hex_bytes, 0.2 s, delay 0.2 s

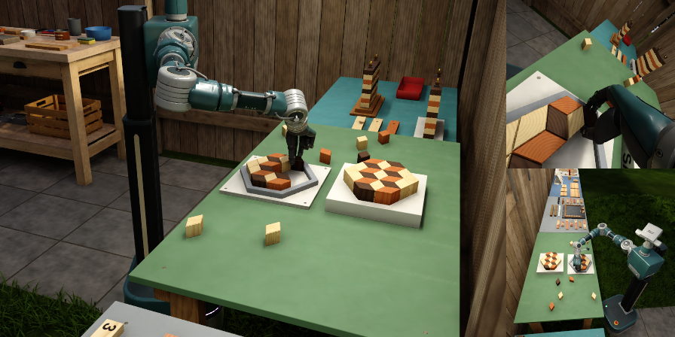R 134 604 1416, -2 100 0, 36 1 93, 33, tips 14 22 124, 24 70 126, 6 70 125, -10 43 56, -22 42 51. Base. Camera 650, 1 41 91, 100 -1 0

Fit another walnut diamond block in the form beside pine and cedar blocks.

80D8127307FF80380D84B80A7AF8008008528007FF8388008037EF8177F7805811800800800
